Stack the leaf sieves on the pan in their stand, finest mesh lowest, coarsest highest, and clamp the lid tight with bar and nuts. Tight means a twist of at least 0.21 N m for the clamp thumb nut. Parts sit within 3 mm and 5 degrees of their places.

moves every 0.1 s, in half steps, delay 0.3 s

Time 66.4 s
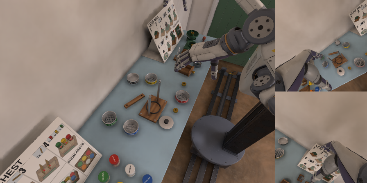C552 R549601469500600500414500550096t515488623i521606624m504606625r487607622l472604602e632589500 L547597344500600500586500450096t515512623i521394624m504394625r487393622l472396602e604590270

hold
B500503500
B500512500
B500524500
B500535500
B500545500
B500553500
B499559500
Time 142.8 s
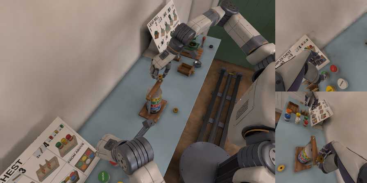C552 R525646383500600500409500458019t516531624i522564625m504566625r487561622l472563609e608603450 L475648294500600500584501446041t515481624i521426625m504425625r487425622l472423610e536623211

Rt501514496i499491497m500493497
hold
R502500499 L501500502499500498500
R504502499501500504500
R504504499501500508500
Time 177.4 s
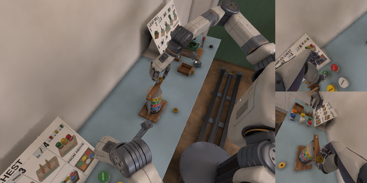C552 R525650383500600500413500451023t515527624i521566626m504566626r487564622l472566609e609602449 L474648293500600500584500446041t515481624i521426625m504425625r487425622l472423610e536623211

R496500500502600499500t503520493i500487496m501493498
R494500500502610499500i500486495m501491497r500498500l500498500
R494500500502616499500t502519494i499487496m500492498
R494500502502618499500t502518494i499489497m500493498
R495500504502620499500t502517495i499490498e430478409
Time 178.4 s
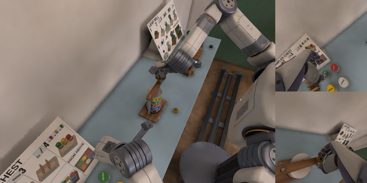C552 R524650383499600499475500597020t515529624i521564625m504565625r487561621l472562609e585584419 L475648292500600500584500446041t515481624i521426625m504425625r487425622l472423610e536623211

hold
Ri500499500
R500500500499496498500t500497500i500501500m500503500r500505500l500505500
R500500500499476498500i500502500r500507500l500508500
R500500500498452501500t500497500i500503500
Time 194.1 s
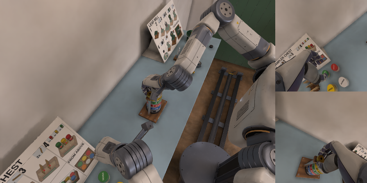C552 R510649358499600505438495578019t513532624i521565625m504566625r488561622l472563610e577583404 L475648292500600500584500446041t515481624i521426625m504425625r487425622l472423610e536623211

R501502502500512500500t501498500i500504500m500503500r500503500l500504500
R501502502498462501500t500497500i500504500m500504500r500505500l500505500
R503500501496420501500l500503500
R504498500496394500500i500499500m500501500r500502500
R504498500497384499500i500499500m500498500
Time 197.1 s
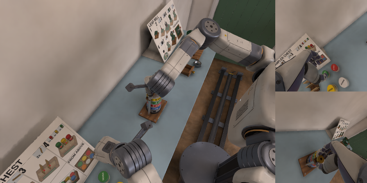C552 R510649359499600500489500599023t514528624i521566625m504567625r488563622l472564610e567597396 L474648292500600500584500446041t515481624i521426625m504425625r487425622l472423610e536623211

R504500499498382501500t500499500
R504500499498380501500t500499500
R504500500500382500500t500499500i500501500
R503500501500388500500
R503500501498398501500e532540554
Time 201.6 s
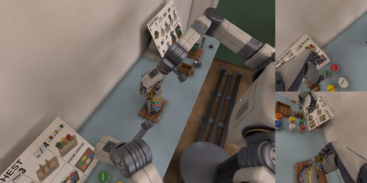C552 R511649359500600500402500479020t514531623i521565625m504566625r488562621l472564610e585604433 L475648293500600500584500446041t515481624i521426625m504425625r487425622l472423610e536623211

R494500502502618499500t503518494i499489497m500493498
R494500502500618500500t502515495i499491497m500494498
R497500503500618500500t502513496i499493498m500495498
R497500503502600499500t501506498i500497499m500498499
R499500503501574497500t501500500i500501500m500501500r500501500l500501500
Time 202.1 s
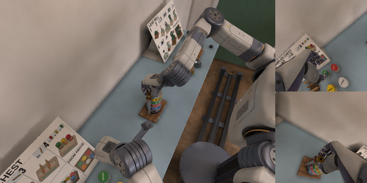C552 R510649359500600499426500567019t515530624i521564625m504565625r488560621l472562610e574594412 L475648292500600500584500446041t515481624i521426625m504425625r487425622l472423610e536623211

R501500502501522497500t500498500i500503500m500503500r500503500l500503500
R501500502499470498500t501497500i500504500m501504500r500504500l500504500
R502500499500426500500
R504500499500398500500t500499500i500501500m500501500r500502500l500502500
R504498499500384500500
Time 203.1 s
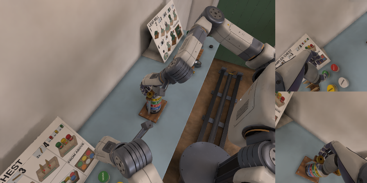C552 R511649359501600500410501543028t515525624i521568625m504569625r488567621l472570610e576595416 L475648293500600500584500446041t515481624i521426625m504425625r487425622l472423610e536623211

R501500502498410501500t500503500i500496500m500495500r500496500l500495500
R501500502498426501500
R498500501498456501500t500503501m500496500r500496500
R497500499498504501500t500502501i500497501m501500500r500498500l500498500
R501500497499548498500t501502500i500499500m500499500r500495500l500496500
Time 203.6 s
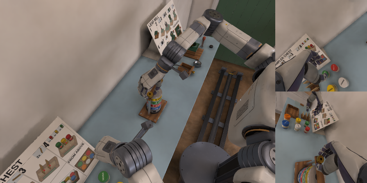C552 R511649359500600501412500452026t515526624i521567625m504567625r488568621l472569609e585606434 L475648293500600500584500446041t515481624i521426625m504425625r487425622l472423610e536623211

R501500497499574498500t502516495i499493498m500495498
R497502499500586500500t503525491i499488496m500492497e484456465
R496502501500598500500t502518494i499490497
R494500502500612500500t501516495i500490497m501490497r500498500l500497500
R494500502502618499500t500515495m501491497
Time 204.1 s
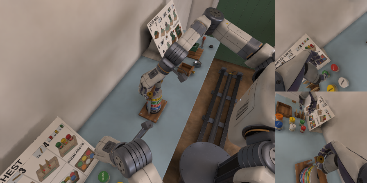C552 R511649359501600500405500470021t515530624i521565625m504566626r488562621l472564609e585604433 L475648293500600500584500446041t515481624i521426625m504425625r487425622l472423610e536623211

R496500501502620499500t499514496i499492498m500492498
R497500503500620500500t498512496i499494498m500493498
R498500505500618500500t499510497i499495498m500494498
R500500504502600499500t500505499i500498499m501497499
R501500502502576499500t501500500i500501500m500501500r500501500l500501500
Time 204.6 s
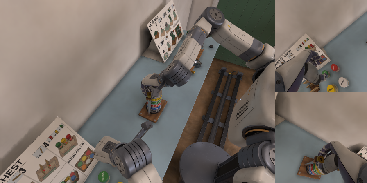C552 R510649359500600499433501574019t516530624i521564625m504565626r488559621l472561609e575593412 L475648292500600500584500446041t515481624i521426625m504425625r487425622l472423610e536623211

R503500501502526499500t501498500i501503500m500503500r500503500l500503500
R503500501500474500500t501497500i500504501m500504500r500505500l500505500
R503500501500430500500i500503500
R502500499500400500500
R503500497500384500500
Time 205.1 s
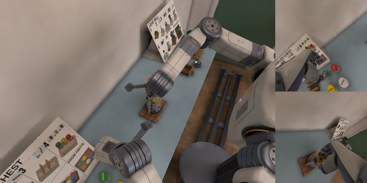C552 R510650359500600500490500600023t516528624i522565625m504567626r488560621l472562609e567595395 L474648292500600500584500446041t515481624i521426625m504425625r487425622l472423610e536623211

R503500497498380501500t499499500r500506500l500506500
R504500499498380501500i500501500
R504500500498382501500t499499500
R504498500498390501500e543540578
R503498501498400501500
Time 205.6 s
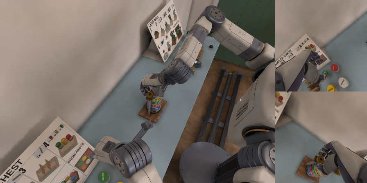C552 R510650359500600500416500555028t516526624i522568625m504570626r488566621l472567609e576594415 L475648293500600500584500446041t515481624i521426625m504425625r487425622l472423610e536623211

R500498500498410501500t500504500i499497500m500494499r500496500l500495500
R498500501498424501500
R498500501498440501500t500504500i500497500r500496500
R500500500498468501500t500499500i500501500m500499500r500495500l500496500
R500500500498490501500t500513497i500495499m500497499
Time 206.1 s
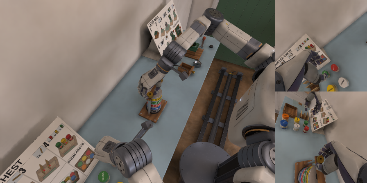C552 R511649359500600501408501460028t515525624i521569625m504569626r488569621l472570609e585605433 L475648293500600500584500446041t515481624i521426625m504425625r487425622l472423610e536623211

Rt501525491i499488497m500494498
R500500500t502531487i499485495m500492496
R500500500500506500500t501525491i500489497m501492497
R497500499500528500500i500488496m501490496r500498500l500499500
R496500500502552499500t500521493i499489497m501490497
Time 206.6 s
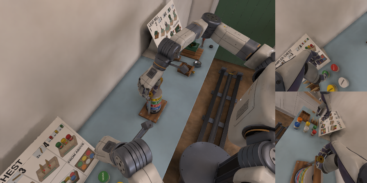C552 R511649359500600500423500436019t516531624i521565625m504566625r488562621l472564609e585611435 L475648293500600500584500446041t515481624i521426625m504425625r487425622l472423610e536623211

R497500499502572499500t500517495i499492498m500492498
R497500499500586500500t499512496i499494498m500493498
R496502500500596500500t499508498i500496499m500495499e474456450
R496502500500610500500
R494500502500618500500m501494498
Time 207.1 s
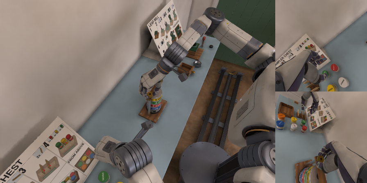C552 R511649359500600500403500474019t516531624i521565625m504566626r488560621l472563609e585604433 L475648292500600500584500446041t515481624i521426625m504425625r487425622l472423610e536623211

R494502502500620500500t500510497
R497502503500618500500i499496499m500495498
R498500505502618499500i499497499
R499500503502606499500t500505499i500498500m500498500
R501500502502582499500t500501500i501500500m501500500
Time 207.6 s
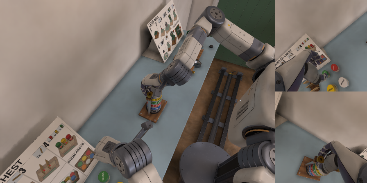C552 R510649359499600499429500571020t515529624i522564625m504565625r488560621l472563609e575593413 L475648292500600500584500446041t515481624i521426625m504425625r487425622l472423610e536623211

Rt500498500i500502500m501502500r500503500l500503500
R503502501500484500500t500496500i500504500m500504500r500505500l500505500
R502500499500438500500r500504500l500504500
R502500499498404501500i500501500m500502500
R502500499498386501500t500499500r500505500l500505500
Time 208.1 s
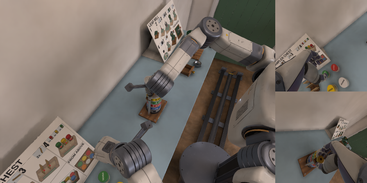C552 R510650359500600500489500599024t515527624i522566625m505567626r488562621l472565609e567595395 L474648292500600500584500446041t515481624i521426625m504425625r487425622l472423610e536623211

R504500499500382500500t500499500i499500500r500505500
R504500499500382500500i500501500
R504500499499380498500i500501500
R503500501498386501500e544540581
R503500501498400501500
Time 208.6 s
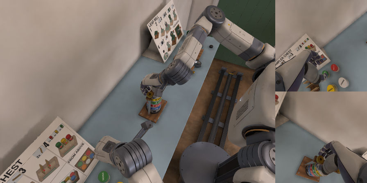C552 R510650359500600500413500549029t515524624i521568625m504570626r488569621l472571609e576593414 L475648293500600500584500446041t515481624i521426625m504425625r487425622l472423610e536623211

R503498501498408501500t500504500i500496500m500494499r500496500l500495500
R500498500498420501500t500505500
R498500501496438501500i500496500r500496500
R500500500498484501500t501506498m500498499r500496500l500496500
R500500500500534500500t501516495i499494498m500497498e504470494
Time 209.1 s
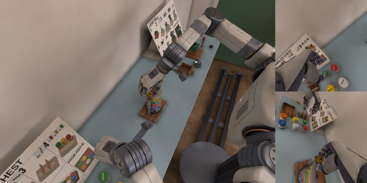C552 R511649359500600501410501456026t515526624i521567625m504567626r488567621l472569609e585604433 L475648293500600500584500446041t515481624i521426625m504425625r487425622l472423610e536623211

R499500498500566500500t501517494i499493497m500496498
R499500498500582500500t501517495i499491497m500494498r500498500l500498500e483476472
R497500499500596500500t502518494i500490497m500492498e467490459
R495500498500608500500t503522492i499486496m500490497
R496500500500614500500t503525491i499486496
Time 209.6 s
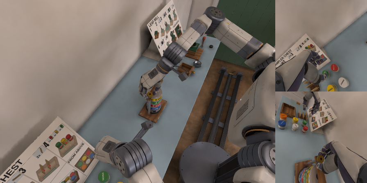C552 R511650359500600500404500471020t515531623i521566625m504567625r488563621l472564609e586603433 L475648293500600500584500446041t515481624i521426625m504425625r487425622l472423610e536623211

R496498500500618500500r500499500
R494500502502618499500t503523492i499487496l500499500
R495500504502618499500t503519494i499489497m501492498
R498500505502612499500t502512497i500494499m501496499
R499500503501590497500t500503500i500499500m500499500l500501500
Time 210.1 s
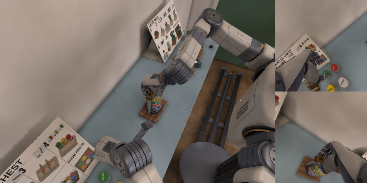C552 R510650359500600499419500559019t514531624i521565625m503566625r488561621l472563609e575597416 L475648292500600500584500446041t515481624i521426625m504425625r487425622l472423610e536623211

R499500503501550497500t500500499i500502500m500501500r500502500l500502500
R501500502499496498500t500498500i500504500m500503500r500504500l500504500
R503500501500448500500t501498499m500504499r500505500l500504500
R502500499500412500500r500503500l500503500
R504500499500390500500i500500499m500501500
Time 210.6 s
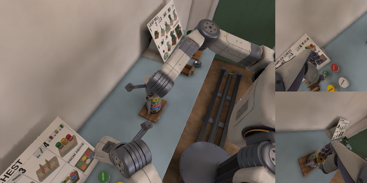C552 R510650359500600500491500600022t513528624i521565625m503567626r488561621l472563609e567598396 L474648292500600500584500446041t515481624i521426625m504425625r487425622l472423610e536623211

R504500499500382500500i500499500
R504500499499382498500
R504500499497382499500
R503500501498384501500t500499501i500501500r500504500l500505500
R503500501498394501500t500498501e537538563
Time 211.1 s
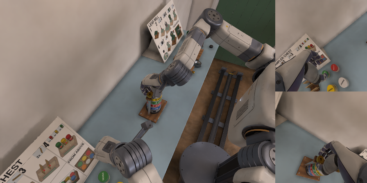C552 R510650359500600501415500553027t514526623i521568625m504570625r488565621l472567609e574596414 L475648293500600500584500446041t515481624i521426625m504425625r487425622l472423610e536623211

R503500501498402501500t501501501i500497500m500496500r500498500l500498500
R500498500498416501500t501504500i500496500m500495500
R500500500498434501500t501502500i500498500m500498500
R498500501498480501500t501506498i500498499m500499499r500497500l500497500
R500500500497530499500t501515496i499494498m501497499
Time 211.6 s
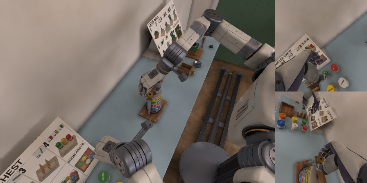C552 R511650359500600501409501458026t515526624i521567625m504568625r488567621l472569609e585606433 L475648293500600500584500446041t515481624i521426625m504425625r487425622l472423610e536623211

R499500498500564500500t502524492i499489497m501495498
R499500498500584500500t503528489i499486495m501493497e487458471
R497500497500598500500t503525490m500493497
R495500498500608500500t503524491i499485495m500491497r500498500l500498500
R494500500500616500500t503522492i499486496
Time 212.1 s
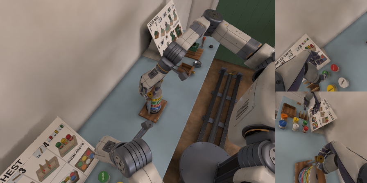C552 R511650359500600500405500470020t515531623i521565625m504566625r488563621l472565609e585606434 L475648293500600500584500446041t515481624i521426625m504425625r487425622l472423610e536623211

R494500502502620499500t503520493i499487496m501492498
R494500502502620499500t503519494i500488497m501494498
R495500504502620499500t502516495i500490497
R497500503502610499500t501510497i500495499m500497499
R497500503502586499500t500503499i499500500m500499500
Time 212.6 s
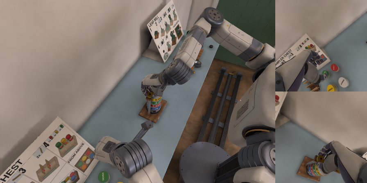C552 R510650359500600499426501567019t515531624i521565625m504566625r488561621l472563609e575596415 L475648292500600500584500446041t515481624i521426625m504425625r487425622l472423610e536623211

R499500503501558497500t501499500i499503500m500502500r500502500l500502500
R501500502501528497500t501498500i499504500m500504500r500504500l500504500
R501500502
Rm500501500
Ri500499500
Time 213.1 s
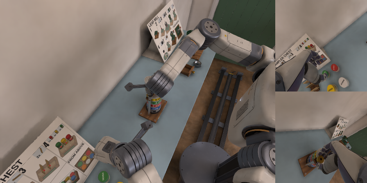C552 R510650359500600500495500600024t514528624i521567625m504567625r488562621l472564609e567597395 L475648292500600500584500446041t515481624i521426625m504425625r487425622l472423610e536623211

R500500500500492500500t501500500
R500500500500468500500
R500500500498440501500t501500499
R502500499498410501500t500499500i500501500r500504500l500504500
R504500499500390500500t500498500r500505500l500505500
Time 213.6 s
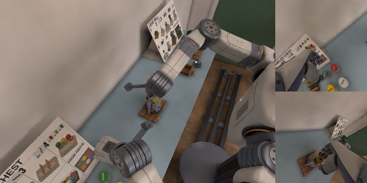C552 R510650359500600500491500600027t515526624i520568625m504569625r488565621l472567609e567597395 L475648292500600500584500446041t515481624i521426625m504425625r487425622l472423610e536623211

R504500499500382500500
R504500499500382500500
R504500499499380498500i500501500m500501500r500501500
R503500501497384499500t500499501
R503500501498394501500e539544568
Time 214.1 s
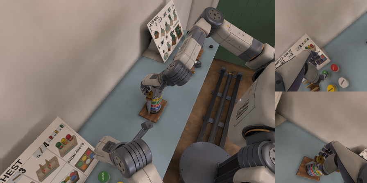C552 R510650359500600500415500553029t515525624i520568625m504569625r488569621l472572609e575595414 L475648293500600500584500446041t515481624i521426625m504425625r487425622l472423610e536623211

R503500501498404501500t500502500i500497500m500497500r500497500l500496500
R501500502498418501500t500505500i500496500m500495500r500496500l500495500
R499500503498434501500t500505500i501496500r500496500
R498502501498478501500t500502500i500499500m500500499r500495500l500496500
R499502498498528501500t501510497i500495499m500499499
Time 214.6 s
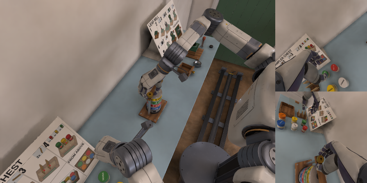C552 R511650359500600501409501458028t515525624i520568625m504568625r488568621l472570609e585605433 L475648293500600500584500446041t515481624i521426625m504425625r487425622l472423610e536623211

R499500498499564498500t502520493i499491497m500496498
R499500498499582498500t502518494m500496499e489454472
R497500497500594500500t502517495i500490497m500494499r500498500l500498500
R496500500502606499500t503519494i500487497m501493498
R494498500502614499500t503522492i499486496m501492497
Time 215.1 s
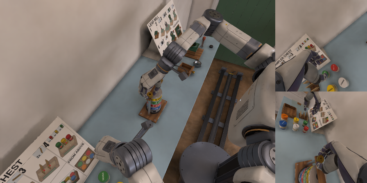C552 R511650359501600500405500470021t515530623i521566625m504567625r488563621l472565609e585606434 L475648293500600500584500446041t515481624i521426625m504425625r487425622l472423610e536623211

R494498500503618501500i499487496
R495500504502620499500t502521493i499488496m500492498r500499500l500499500
R498500505500620500500t502518494i499490497m500493498
R498500505502614499500t501512497i499494499m500495499
R499500503502588499500t500503499i500499499m500499499
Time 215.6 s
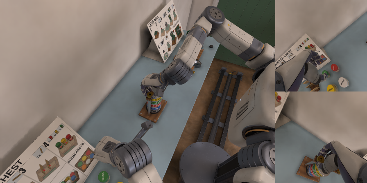C552 R510650358500600500424500565019t515531623i521564625m504566625r488561621l472563609e576594415 L475648292500600500584500446041t515481624i521426625m504425625r487425622l472423610e536623211

R501500502502552499500t499500500i500501500m500502500r500502500l500502500
R501500502500502500500t500498500i500503500m500503500r500504500l500504500
R503500501500452500500t500498500i500503500m500503500r500505500l500505500
R503500501500412500500r500503500l500503500
R502500499500390500500m501500500e536496589
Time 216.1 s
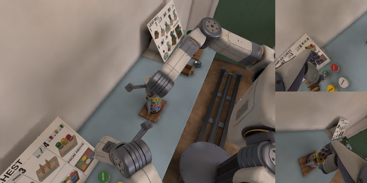C552 R510650359500600500491500600023t515528624i522566625m504567625r488561621l472563609e567596395 L474648292500600500584500446041t515481624i521426625m504425625r487425622l472423610e536623211

R504498499500382500500
R504500499499382498500t500500499m500499500
R504500499497380499500
R504500499498382501500
R503500501498394501500t500499500r500505500l500505500e539538568
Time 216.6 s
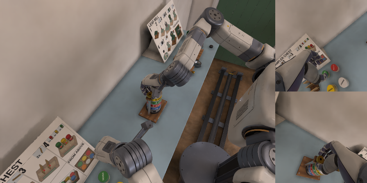C552 R510650359500600501417500555027t515526624i522568625m505569625r488565621l472567609e575594413 L475648293500600500584500446041t515481624i521426625m504425625r487425622l472423610e536623211

R503500501498404501500t500498501r500502500l500502500
R500498500496416501500t500502501i499496500m500496500r500498500l500498500
R500500500496430501500
R498500501498470501500t500504500m500501500
R500500500500518500500t500503499i500499499m500500499r500497500l500497500
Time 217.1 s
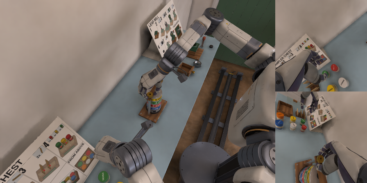C552 R511650359501600501405501468028t515526623i522568625m504568625r488568621l472570609e585604433 L475648293500600500584500446041t515481624i521426625m504425625r487425622l472423610e536623211

R501500497500558500500t501514496i500494498m500497499
R499500498500580500500t502524492i500488496m500493498
R497498499500590500500t504530488i499483495m500491497e480456460
R495498498500602500500
R494500500500614500500t504527489i499483494m501489496r500498500l500498500
